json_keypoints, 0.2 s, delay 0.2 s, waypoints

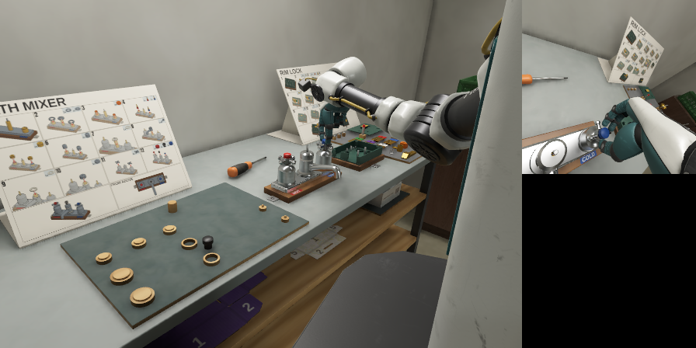R 444 -731 121, 0 -1 -100, 54 -84 1, 21, tips 14 27 125, 24 64 125, 6 64 126, -10 42 57, -22 41 52. Base. Camera 79 219 434, 48 -78 -39, -85 -53 2
{"arm": {"points": [443.7, -729.9, 241.3, 432.5, -714.0, 121.1, 455.0, -748.8, 121.5], "thumb": [14.5, 27.4, 124.9], "index": [24.2, 64.1, 125.4], "middle": [6.1, 63.6, 125.6], "ring": [-10.2, 42.2, 56.8], "little": [-22.1, 41.3, 51.8]}, "base": [0.0, 0.0, 0.000]}

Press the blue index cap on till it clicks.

{"arm": {"points": [438.3, -726.3, 257.0, 425.2, -707.3, 136.7, 451.7, -748.3, 137.3], "thumb": [14.5, 24.3, 124.9], "index": [24.2, 69.2, 125.4], "middle": [6.1, 68.9, 125.6], "ring": [-10.2, 40.6, 61.8], "little": [-20.8, 38.4, 57.2]}, "base": [-0.1, -0.1, 0.000]}
